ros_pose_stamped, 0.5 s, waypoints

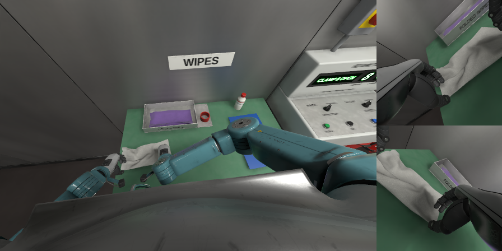R 301 79 44, 1 0 -100, 100 8 1, 32, tips 15 23 124, 24 71 126, 6 71 125. L 283 290 45, 1 0 -100, -100 -8 -1, 32, tips 15 -23 125, 24 -70 125, 6 -70 125. Base. Head -7 58. Camera 95 -9 668, 52 -6 -85, -12 -99 0
right_pose: {position: {x: 0.3010, y: 0.0794, z: 0.0439}, orientation: {x: 0.680, y: 0.734, z: 0.005, w: 0.004}}
right_gripper: {position: 0.0322}
right_thumb: {thumb_x: 0.0152, thumb_y: 0.0234, thumb_z: 0.1244}
right_index: {index_x: 0.0236, index_y: 0.0706, index_z: 0.1256}
right_middle: {middle_x: 0.0062, middle_y: 0.0706, middle_z: 0.1251}
left_pose: {position: {x: 0.2835, y: 0.2901, z: 0.0452}, orientation: {x: -0.734, y: 0.680, z: -0.005, w: 0.004}}
left_gripper: {position: 0.0320}
left_thumb: {thumb_x: 0.0150, thumb_y: -0.0235, thumb_z: 0.1246}
left_index: {index_x: 0.0239, index_y: -0.0705, index_z: 0.1255}
left_middle: {middle_x: 0.0065, middle_y: -0.0705, middle_z: 0.1251}
base: {forward: 0.0000, left: 0.0000, turn_left: 0.000}
head: {pan: -0.122, tilt: 1.018}

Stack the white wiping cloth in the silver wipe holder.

right_pose: {position: {x: 0.3020, y: 0.0815, z: 0.0188}, orientation: {x: 0.679, y: 0.734, z: 0.005, w: 0.003}}
right_gripper: {position: 0.0325}
right_thumb: {thumb_x: 0.0151, thumb_y: 0.0237, thumb_z: 0.1243}
right_index: {index_x: 0.0234, index_y: 0.0711, index_z: 0.1255}
right_middle: {middle_x: 0.0062, middle_y: 0.0707, middle_z: 0.1250}
left_pose: {position: {x: 0.2852, y: 0.2911, z: 0.0184}, orientation: {x: -0.734, y: 0.680, z: 0.001, w: 0.005}}
left_gripper: {position: 0.0322}
left_thumb: {thumb_x: 0.0149, thumb_y: -0.0239, thumb_z: 0.1246}
head: {pan: -0.119, tilt: 1.018}
